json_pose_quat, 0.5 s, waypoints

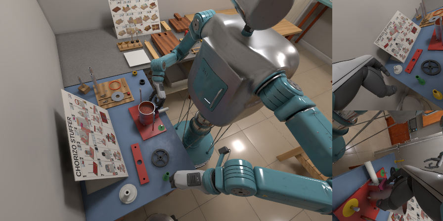R 354 -122 93, 50 7 -86, -17 99 -2, 36, tips 15 12 124, 16 82 126, 6 44 74. L 445 331 262, 0 0 -100, -90 43 0, 20, tips 15 -22 124, 15 -71 125, 7 -43 74. Base. Camera 583 363 840, -31 -46 -83, -90 42 10
{"right": {"position": [0.354, -0.122, 0.093], "rotation": [0.263, -0.083, 0.961, 0.013], "gripper": 0.036, "thumb": [0.015, 0.012, 0.124], "index": [0.016, 0.082, 0.126], "middle": [0.006, 0.044, 0.074]}, "left": {"position": [0.445, 0.331, 0.262], "rotation": [0.002, -0.534, 0.845, 0.000], "gripper": 0.020, "thumb": [0.015, -0.022, 0.124], "index": [0.015, -0.071, 0.125], "middle": [0.007, -0.043, 0.074]}, "base": [0.000, 0.000, 0.000]}

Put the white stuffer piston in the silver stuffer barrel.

{"right": {"position": [0.354, -0.122, 0.096], "rotation": [0.263, -0.084, 0.961, 0.011], "gripper": 0.037, "thumb": [0.015, 0.011, 0.124], "index": [0.015, 0.082, 0.125]}, "left": {"position": [0.446, 0.331, 0.262], "gripper": 0.022, "thumb": [0.015, -0.020, 0.125], "index": [0.015, -0.074, 0.126], "middle": [0.007, -0.043, 0.076]}}
